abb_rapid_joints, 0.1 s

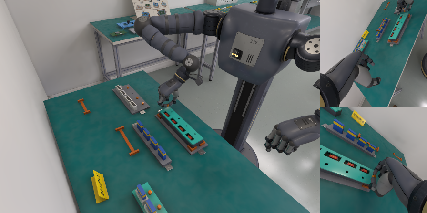R joints 88 40 -111 135 37 -94 118, 426 -145 58, 4 -2 -100, 96 -29 5, 2, tips 18 34 106, 18 57 108, 7 45 66, -10 42 58, -22 41 53. L joints 48 93 -42 126 100 -58 -9, 410 317 183, -1 1 -100, -74 67 2, 27, tips 15 -18 124, 15 -76 125, 7 -43 74, -10 -40 66, -21 -39 59. Torso joints 645. Base. Camera 919 356 646, -51 -57 -64, -75 66 1
T_ROB_R: MoveAbsJ [88.1,40.2,-110.9,135.3,37.3,-94.1,117.6], vmax, fine, tool0;
T_ROB_R: g_MoveTo 1.6;
T_ROB_R: Set_thumb [17.6,34.2,105.9];
T_ROB_R: Set_index [18.4,57.0,107.9];
T_ROB_R: Set_middle [6.5,44.6,65.6];
T_ROB_R: Set_ring [-10.5,41.7,58.5];
T_ROB_R: Set_little [-21.9,41.3,53.0];
T_ROB_L: MoveAbsJ [47.6,92.6,-41.7,126.3,100.2,-57.9,-9.2], vmax, fine, tool0;
T_ROB_L: g_MoveTo 26.9;
T_ROB_L: Set_thumb [15.2,-17.7,124.1];
T_ROB_L: Set_index [15.1,-75.8,125.4];
T_ROB_L: Set_middle [6.7,-43.5,73.8];
T_ROB_L: Set_ring [-10.1,-40.1,66.0];
T_ROB_L: Set_little [-21.1,-39.1,59.4];
Set_torso [645.4];
Set_base [0.0,0.0,0.0];

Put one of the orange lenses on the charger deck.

T_ROB_R: MoveAbsJ [87.1,38.7,-111.7,135.3,33.9,-90.4,114.0], vmax, fine, tool0;
T_ROB_R: g_MoveTo 0.0;
T_ROB_R: Set_thumb [17.7,37.2,104.7];
T_ROB_R: Set_index [18.9,53.7,106.1];
T_ROB_R: Set_middle [6.5,44.7,65.6];
T_ROB_R: Set_ring [-10.7,41.9,58.3];
T_ROB_R: Set_little [-21.4,40.8,53.3];
T_ROB_L: MoveAbsJ [47.6,92.6,-41.7,126.4,100.1,-57.9,-9.1], vmax, fine, tool0;
T_ROB_L: g_MoveTo 27.1;
T_ROB_L: Set_thumb [15.3,-17.5,124.1];
T_ROB_L: Set_index [15.1,-75.7,125.4];
T_ROB_L: Set_middle [6.6,-43.5,73.9];
T_ROB_L: Set_ring [-10.2,-40.0,65.9];
T_ROB_L: Set_little [-21.6,-38.8,59.7];
Set_base [0.1,0.0,0.0];
